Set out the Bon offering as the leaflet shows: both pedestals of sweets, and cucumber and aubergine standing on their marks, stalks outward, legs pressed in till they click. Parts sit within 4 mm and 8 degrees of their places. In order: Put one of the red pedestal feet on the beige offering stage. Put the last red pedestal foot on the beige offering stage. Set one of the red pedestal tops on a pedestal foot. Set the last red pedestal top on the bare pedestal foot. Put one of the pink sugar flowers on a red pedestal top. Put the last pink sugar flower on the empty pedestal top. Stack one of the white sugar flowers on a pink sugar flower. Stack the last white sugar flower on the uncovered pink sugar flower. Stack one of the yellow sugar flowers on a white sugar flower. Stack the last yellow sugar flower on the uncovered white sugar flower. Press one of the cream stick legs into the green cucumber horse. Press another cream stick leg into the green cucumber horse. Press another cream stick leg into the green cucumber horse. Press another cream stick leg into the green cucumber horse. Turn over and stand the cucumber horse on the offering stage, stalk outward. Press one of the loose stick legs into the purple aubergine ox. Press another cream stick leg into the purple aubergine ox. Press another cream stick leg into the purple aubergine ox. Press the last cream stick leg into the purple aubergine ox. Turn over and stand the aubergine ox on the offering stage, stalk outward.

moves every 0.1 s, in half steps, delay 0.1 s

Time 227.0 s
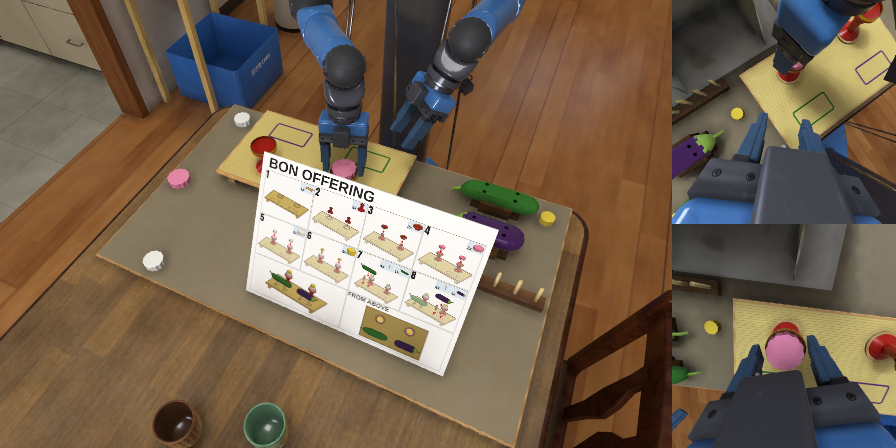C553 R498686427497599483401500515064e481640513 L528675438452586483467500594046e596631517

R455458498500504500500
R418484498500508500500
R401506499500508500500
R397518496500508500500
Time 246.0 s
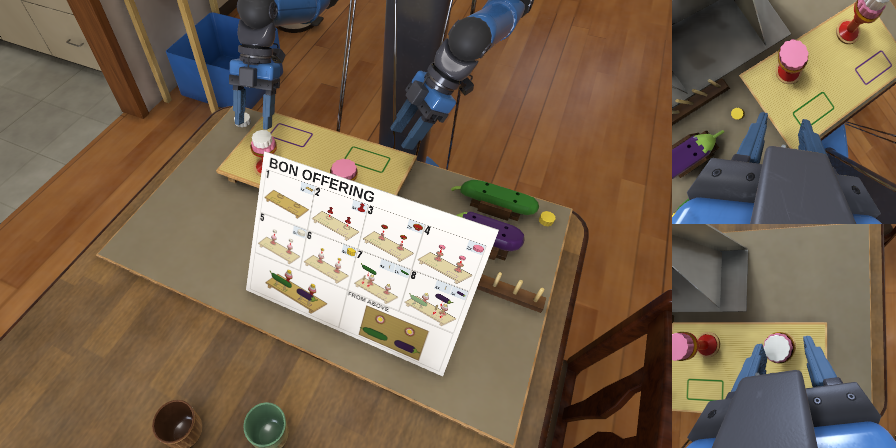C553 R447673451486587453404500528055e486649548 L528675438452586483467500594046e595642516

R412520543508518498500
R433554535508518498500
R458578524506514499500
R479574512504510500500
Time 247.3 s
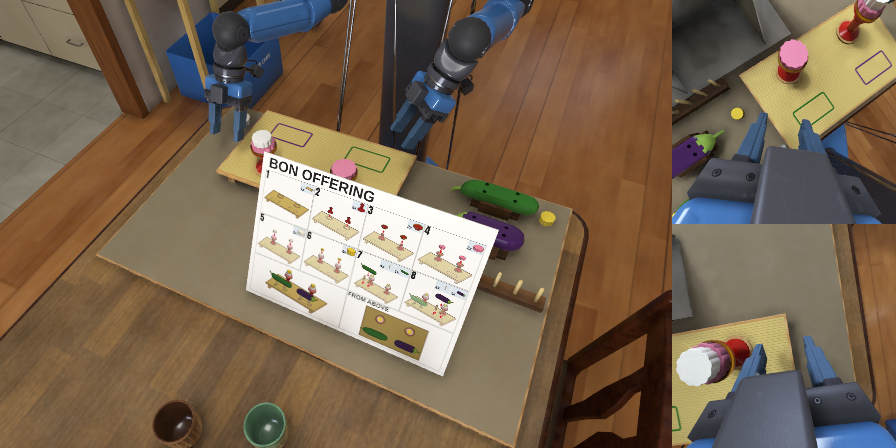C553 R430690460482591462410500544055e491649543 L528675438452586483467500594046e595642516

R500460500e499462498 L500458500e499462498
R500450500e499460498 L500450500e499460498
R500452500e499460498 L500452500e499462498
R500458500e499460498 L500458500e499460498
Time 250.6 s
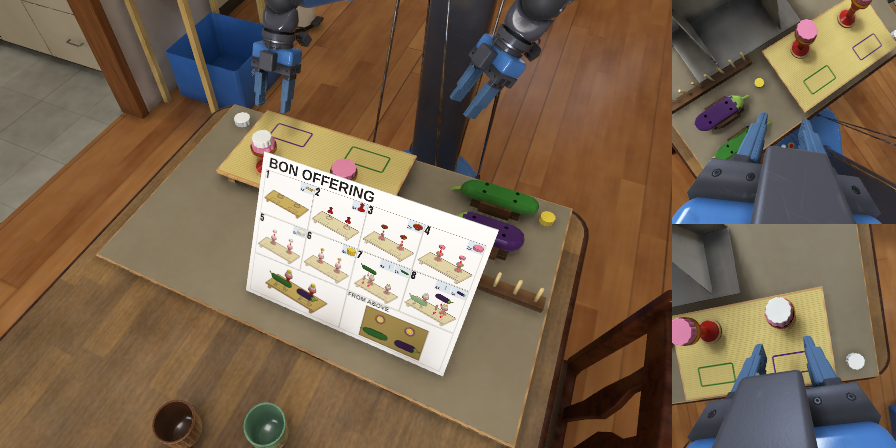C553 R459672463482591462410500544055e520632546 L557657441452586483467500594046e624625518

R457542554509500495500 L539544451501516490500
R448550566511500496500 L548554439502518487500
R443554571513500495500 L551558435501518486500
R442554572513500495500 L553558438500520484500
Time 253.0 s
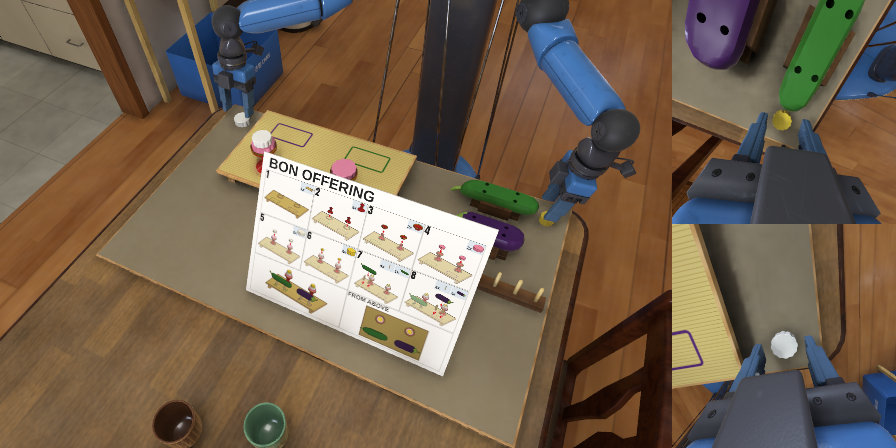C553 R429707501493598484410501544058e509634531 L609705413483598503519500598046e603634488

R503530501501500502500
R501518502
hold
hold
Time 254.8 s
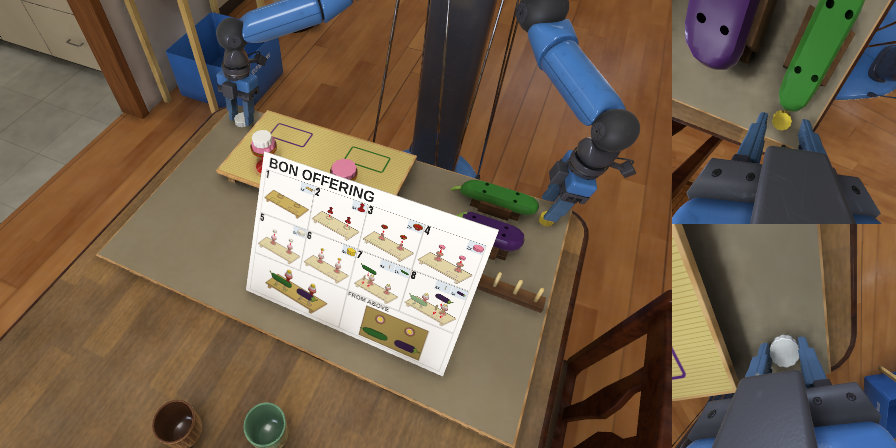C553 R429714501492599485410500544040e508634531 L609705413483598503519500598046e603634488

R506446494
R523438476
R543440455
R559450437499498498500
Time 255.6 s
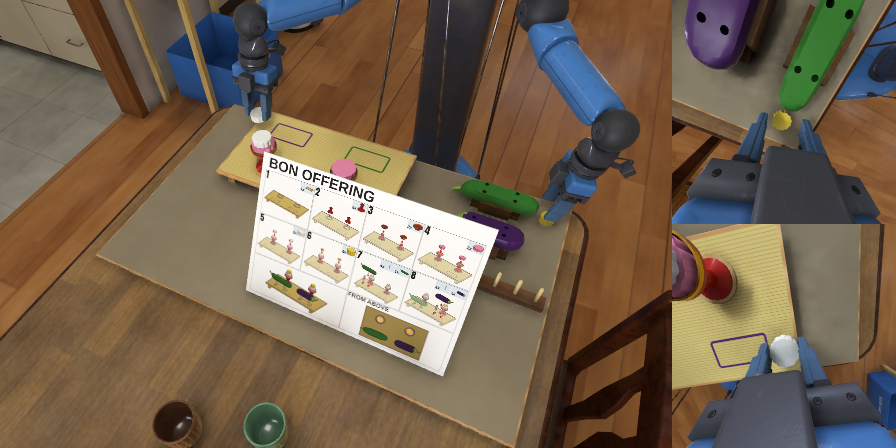C553 R447695482492599485410500543040e516634536 L609705413483599503519500598046e603634488

R570472424
R570470424
R568470425
R570472424499498498500
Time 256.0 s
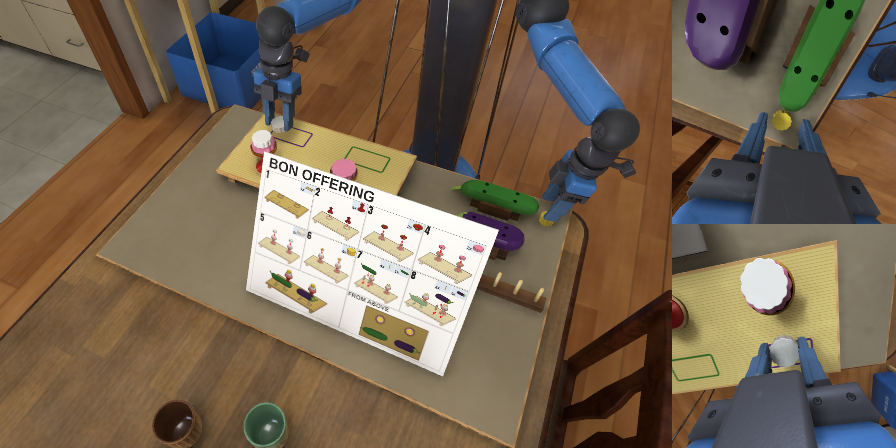C553 R462688465492599485410499543040e514634539 L609705413483599503519500598046e603634488

R570472424
R568470425
R568472425499498498500
R570472424
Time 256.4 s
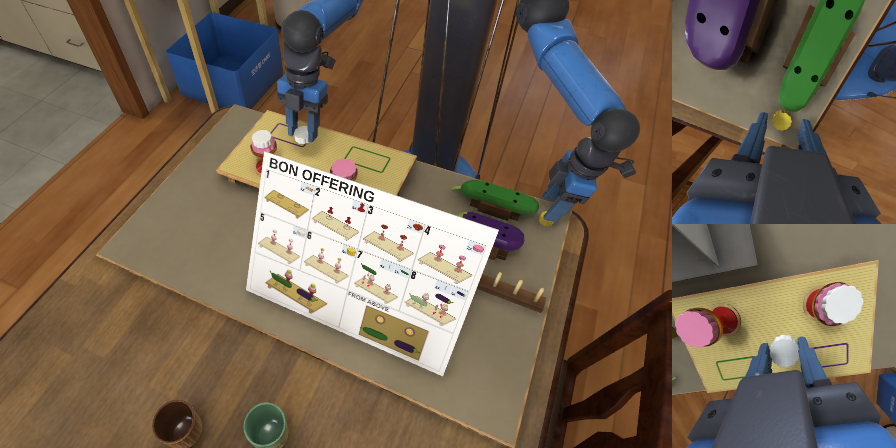C553 R477682449493599485409500542040e508634534 L609705413483599503519500598046e603634488

R570472424
R568472425
R566476429499498498500
R547496448
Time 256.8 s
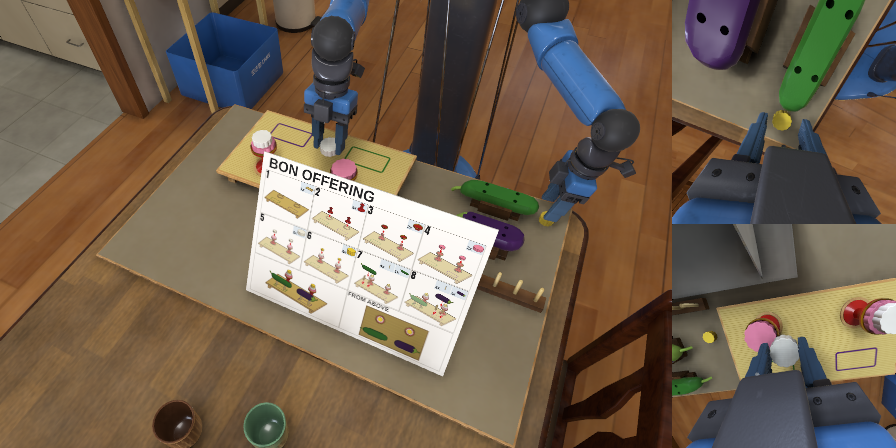C553 R492676433493599485409500541040e506634521 L609705413483599503519500598046e603634488

R527518471
R511516487
R503504496
hold
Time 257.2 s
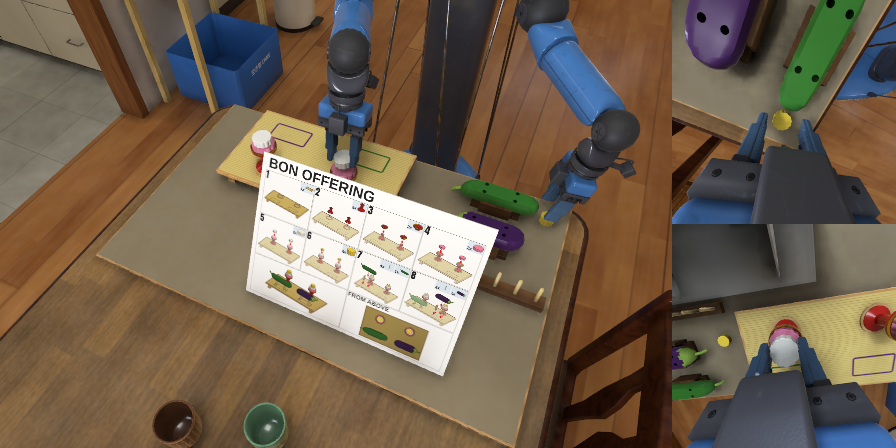C553 R498678427493599484409500541040e506633515 L609705413483598503519500598046e603634488

hold
R500500500
hold
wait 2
R501510502
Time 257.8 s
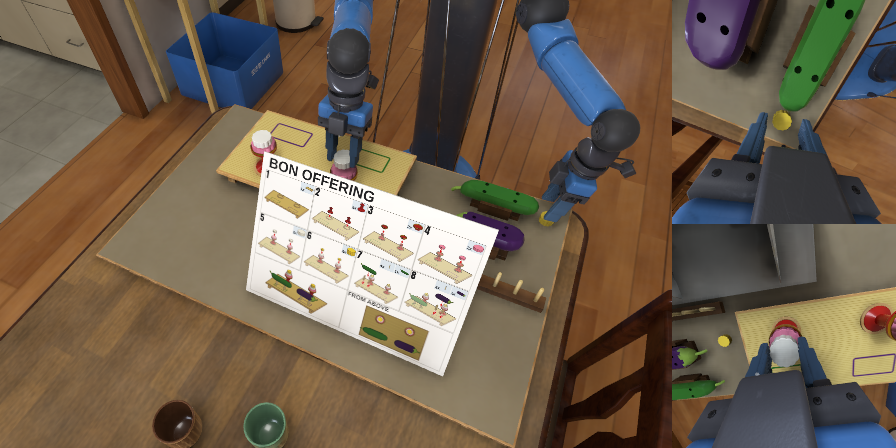C553 R498678427494599484409500541040e506633515 L609705413483598503519500598046e603634488

R501520502
R498522501
R498518501
R501510502
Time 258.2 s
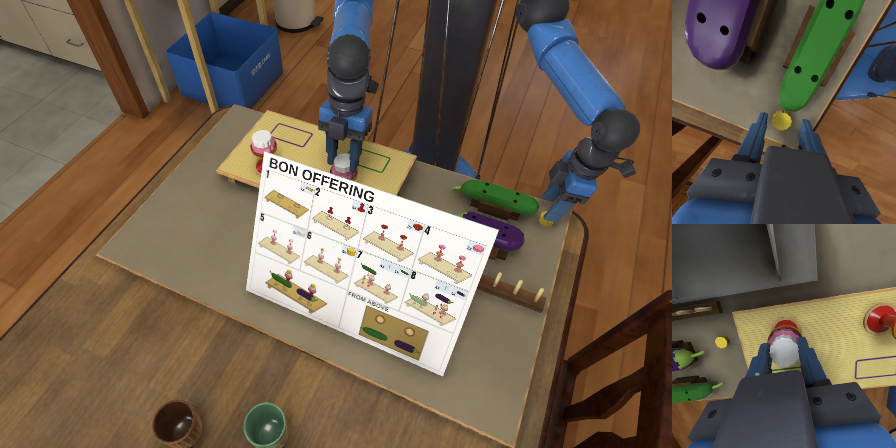C553 R498682427493599484409500541040e506633515 L609705413483598503519500598046e603634488

hold
hold
R500502500500500500500
R500502500500500500515
hold
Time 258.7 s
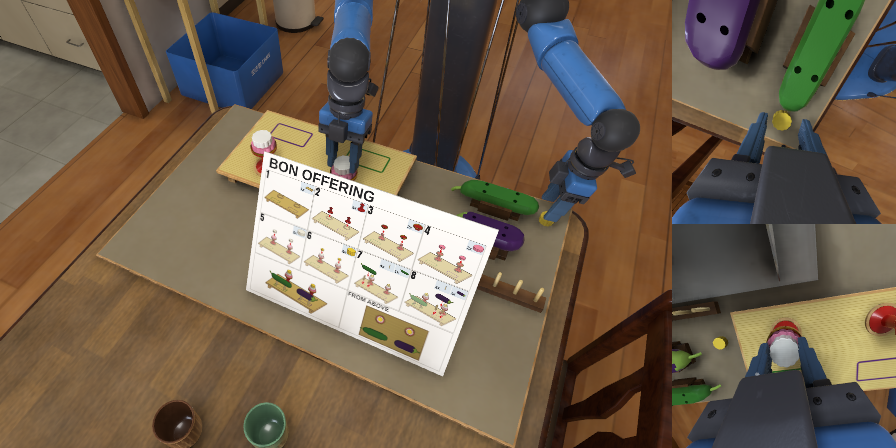C553 R498683427493598484409500541040e506633516 L609705413483598503519500598046e603634488

hold
hold
hold
hold
hold
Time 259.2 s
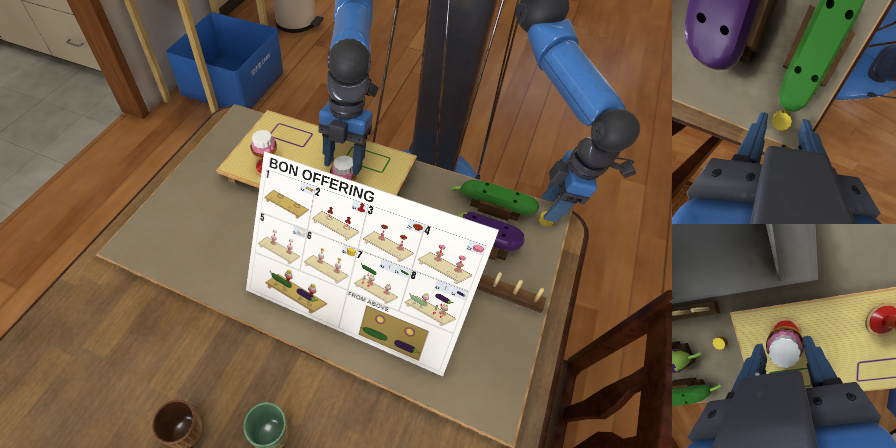C553 R498683427493599484409500541055e506633516 L609705413483598503519500598046e603634488

hold
R500474500
R505452497500500500492
R532452487
R560468476
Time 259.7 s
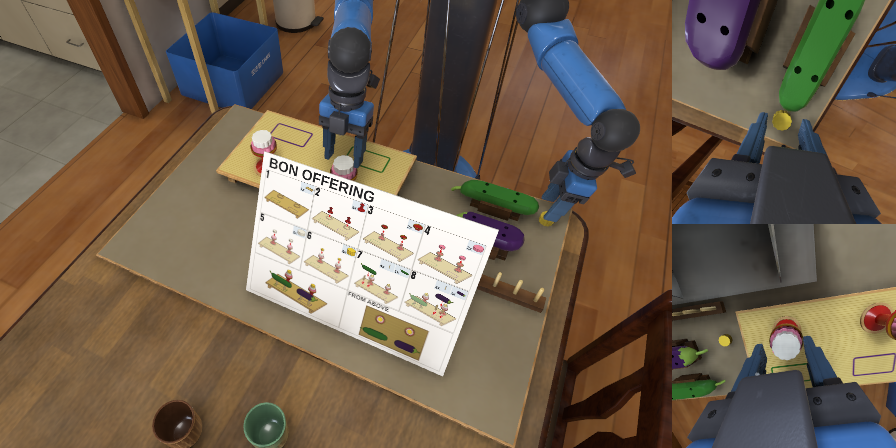C553 R500676426493598484409500541055e507633514 L609705413483599503519500598046e603634488

R575490467500502500500
R585510464
R589518462500502500500
R587522463500502500500
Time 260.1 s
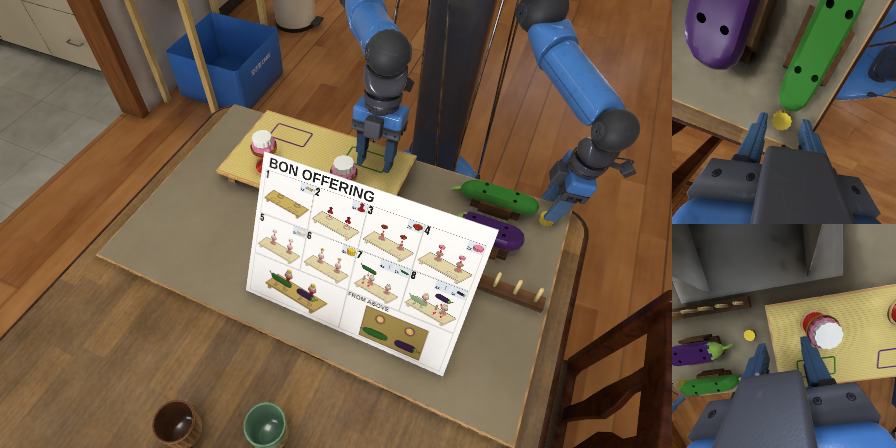C553 R516676419493598484409500542047e509631508 L609705413483599503519500598046e603634488

R582532466
R575546470499502498500
R556564478
R537580484
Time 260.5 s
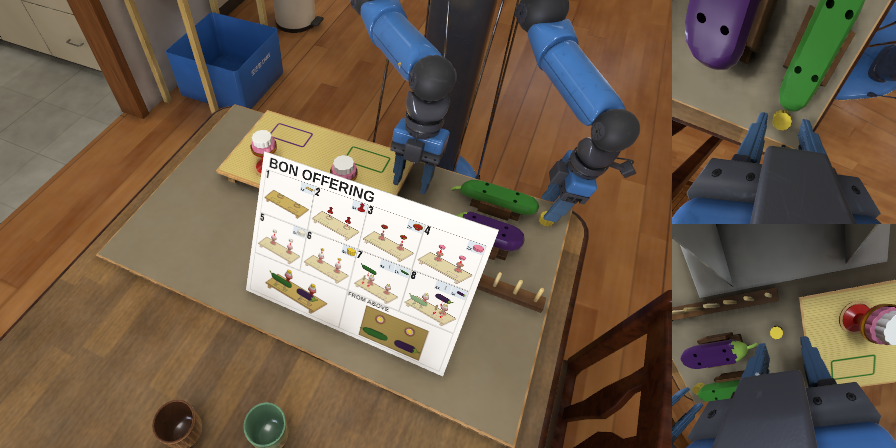C553 R533684412492598485410499543047e516628498 L609705413483599503519500598046e603634488

R517580493
R505570497
R498558501
R498544501500502500500
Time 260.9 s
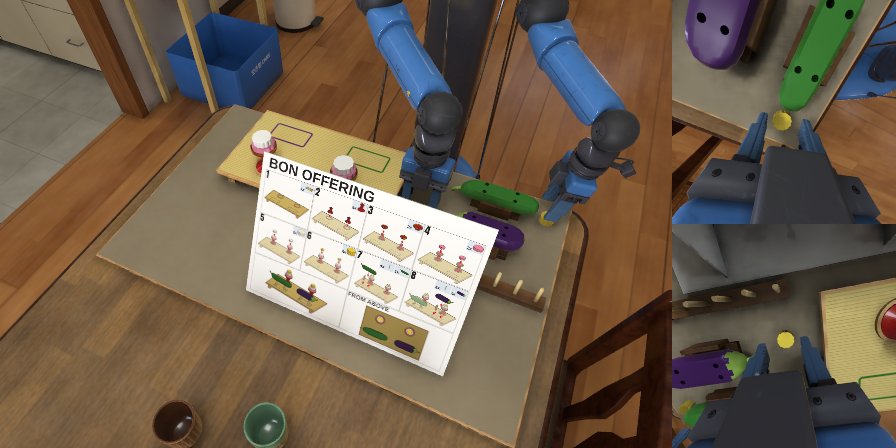C553 R537702410492599485410500543047e518626493 L609705413483599503519500598046e603634488

R498524501
hold
hold
hold
hold
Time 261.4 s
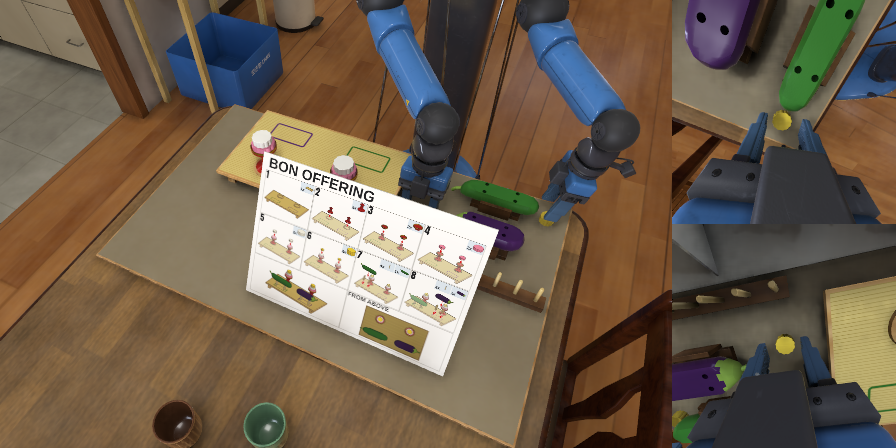C553 R537705410492599485410500544047e519625492 L609705413483598503519500598046e603634488

R501516502
R501534502
R503538501497500499500
R503530501
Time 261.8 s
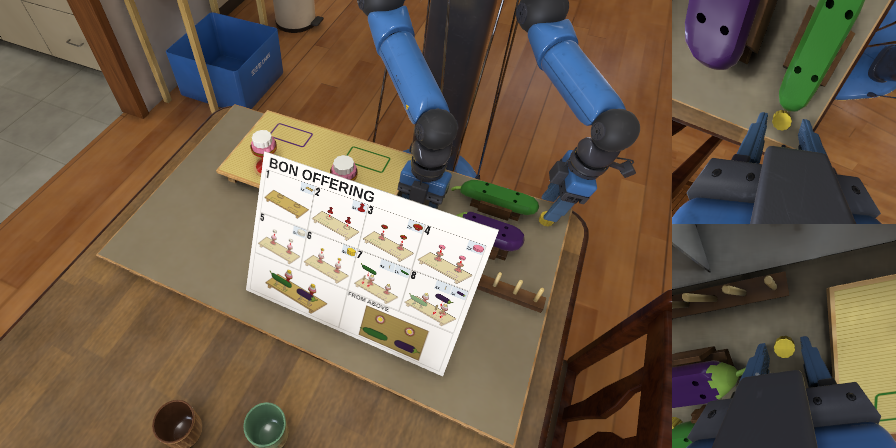C553 R537710410492599485410500544047e519624491 L609705413483599503519500598046e603634488

R501518502
hold
hold
R498498501500500500480
hold
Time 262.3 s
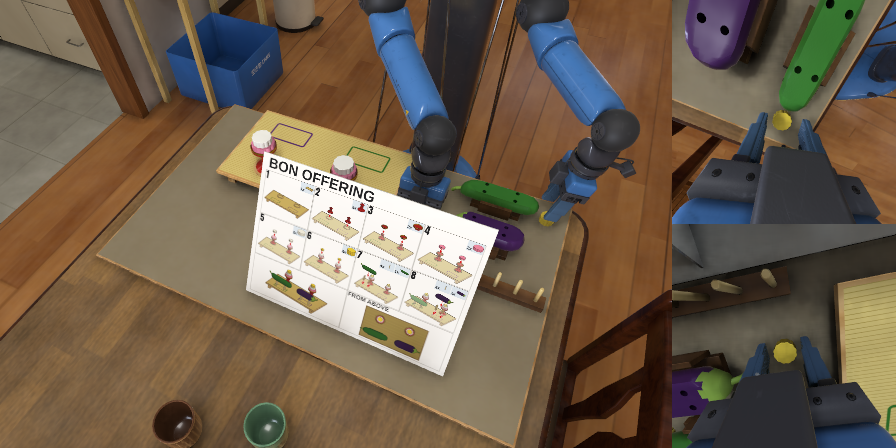C553 R537714411492598484410500544047e520624490 L609705413483598503519500598046e603634488

hold
hold
hold
hold
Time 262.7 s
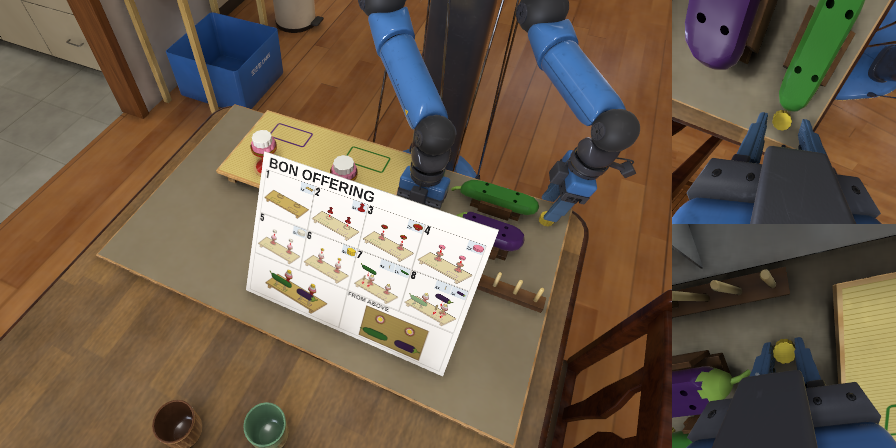C553 R537714411492598484410500544030e520624490 L609705413483598503519500598046e603634488

hold
R500500500500500500496
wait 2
R500472500
R493444499
R464434497
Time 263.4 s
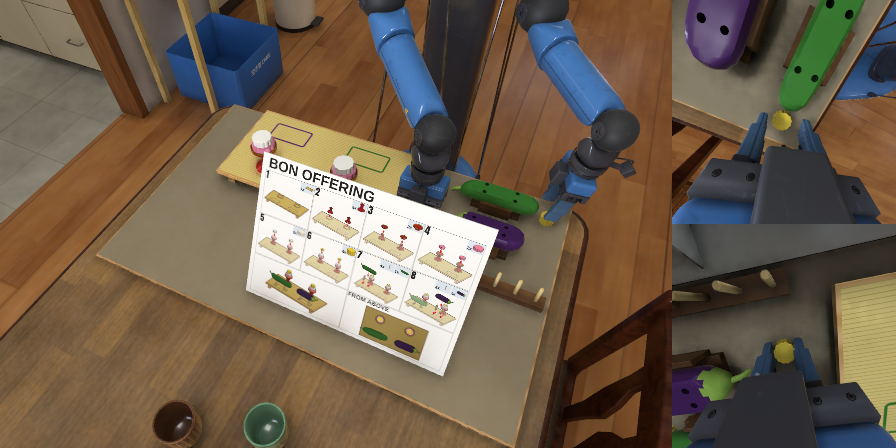C553 R537711411492598484410500544029e519625491 L609705413483598503519500598046e603634488

R434438496500502500500
R411450493500504500500
R399464492501506502500
R397470492501506502500
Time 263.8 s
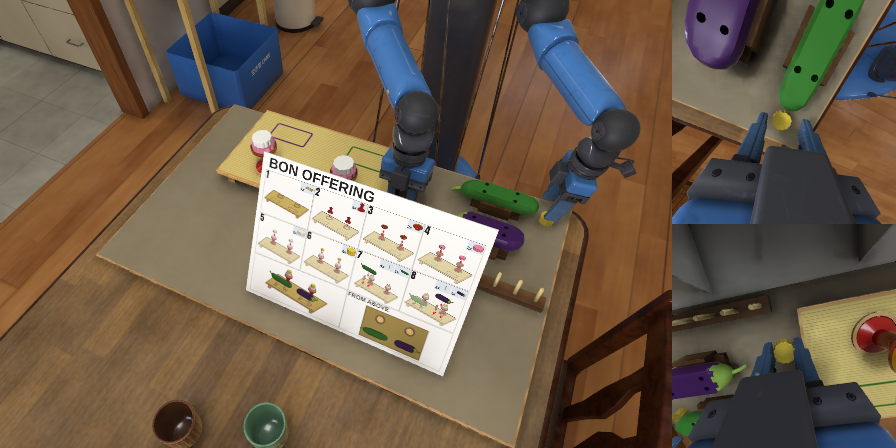C553 R524698410493598484411501545029e514628497 L609705413483598503519500598046e603634488

R397470492500504500500
R398468493500504500500
R398466498501506502500
R399466508501506502500
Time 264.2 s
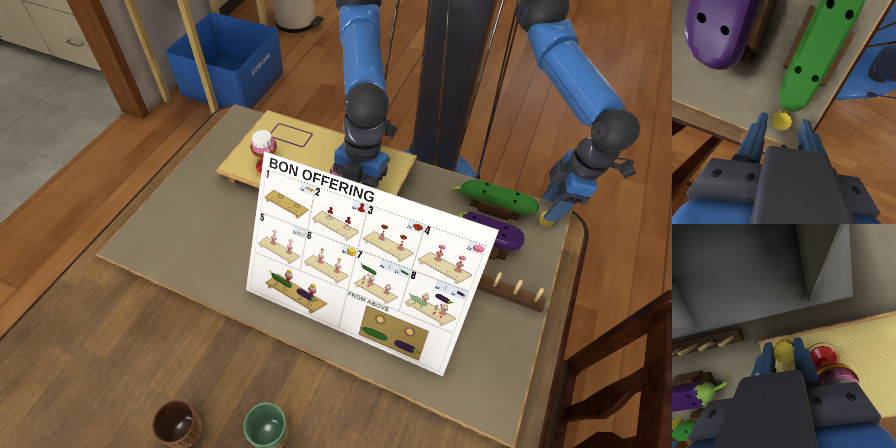C553 R502692408492598484413501548029e507628497 L609705413483598503519500598046e603634488

R405466526501506502500
R415468548500506500500
R422466565500504500500
R429468574501504502500
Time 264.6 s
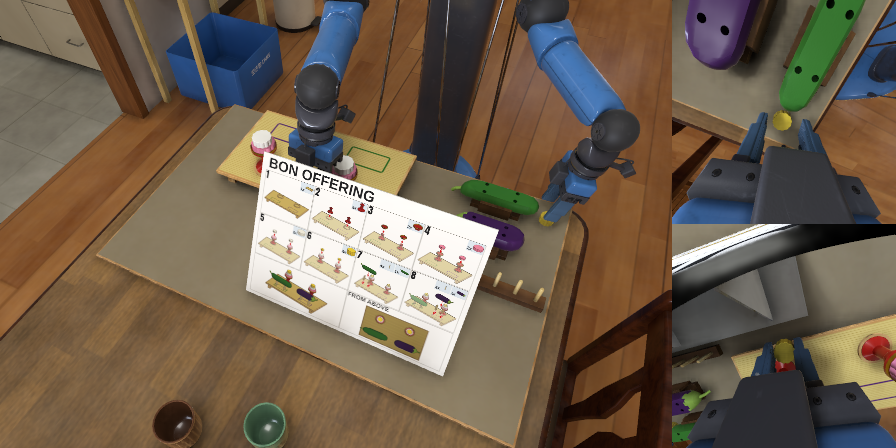C553 R480684414492598485415501552029e501629501 L609705413483598503519500598046e603634488

R435470580501506502500
R438470581501506502500
R438470581501504502500
R438470581500504500500
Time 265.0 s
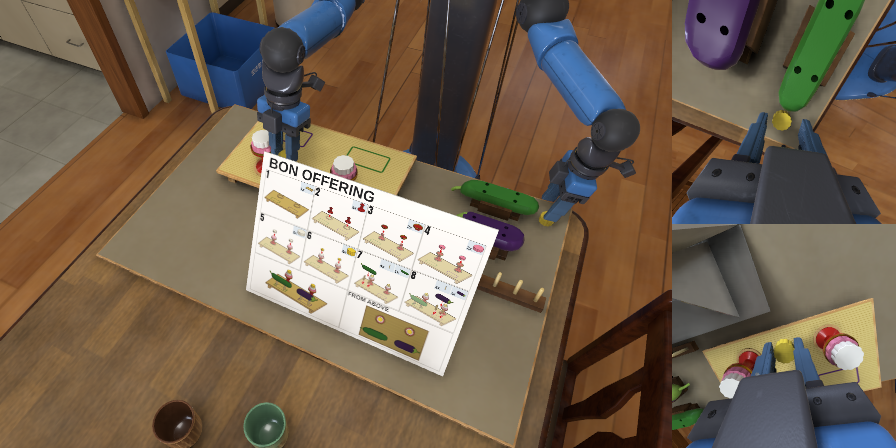C553 R465677431491598485417501555029e500632513 L609705413483598503519500598046e603634488

R440476577500506500500
R456498557
R475518533503502501500
R489518513
